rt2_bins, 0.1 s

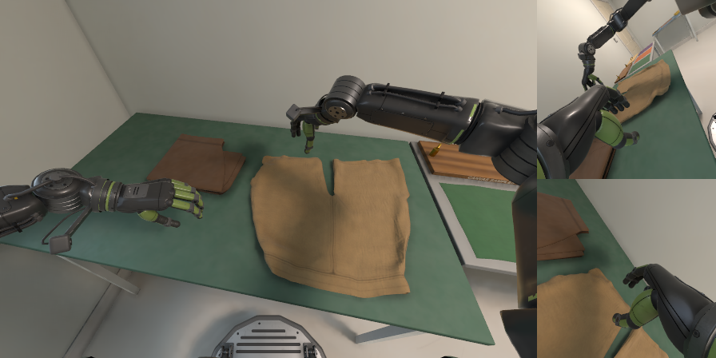R 600 -100 925, 6 2 -100, 94 32 6, 62, tips 15 8 124, 24 85 125, 7 85 125, -10 40 66, -21 39 59. L 352 193 893, 9 -44 -89, -16 88 -45, 52, tips 15 -13 124, 21 -80 125, 4 -80 125, -13 -81 122, -28 -83 109. Base. Head 0 48. Camera 101 1 1310, 67 0 -74, 0 -100 0

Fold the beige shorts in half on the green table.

0 131 136 124 127 129 123 89 128 128 128 128 128 128 128 128 128 128 128 128 128 128 128 127 119 126 127 128 130 116 128 128 128 128 128 128 128 128 128 128 128 128 128 128 128 128 128 128 128 128
